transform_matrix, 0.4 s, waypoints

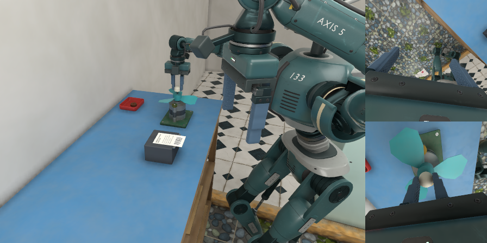R 423 -385 170, 0 0 -100, -90 43 0, 28. L 441 370 415, 0 0 -100, 0 -100 0, 110. Base. Camera 619 746 635, -17 -85 -49, -98 19 1
right matrix: -0.427 -0.904 0.002 0.423 -0.904 0.427 -0.001 -0.385 0.000 -0.002 -1.000 0.170; gripper: 0.028
left matrix: 1.000 -0.001 0.005 0.441 -0.001 -1.000 0.000 0.370 0.005 0.000 -1.000 0.415; gripper: 0.110
base: 0.000 0.000 0.000

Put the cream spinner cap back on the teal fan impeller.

right matrix: -0.428 -0.904 0.003 0.422 -0.904 0.428 -0.004 -0.387 0.002 -0.004 -1.000 0.152; gripper: 0.018
left matrix: 1.000 0.000 0.000 0.442 0.000 -1.000 -0.001 0.369 0.000 0.001 -1.000 0.416
